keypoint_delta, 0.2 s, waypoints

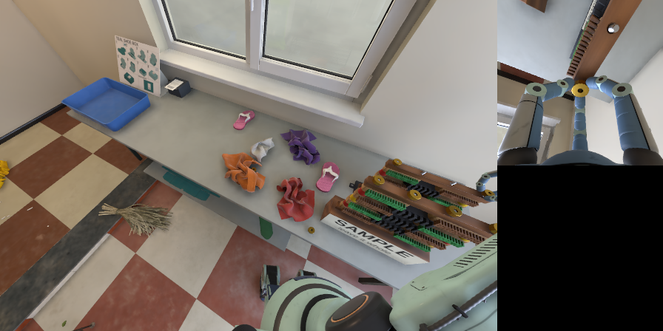R 791 522 231, 0 100 -1, 54 1 84, 22, tips 0 -19 146, 17 9 147, -17 10 146. Base. Camera 774, 0 84 55, 100 0 0

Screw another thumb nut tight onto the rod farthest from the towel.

R500499499498500523501500477t500508496i487495494m511493494 B500500500
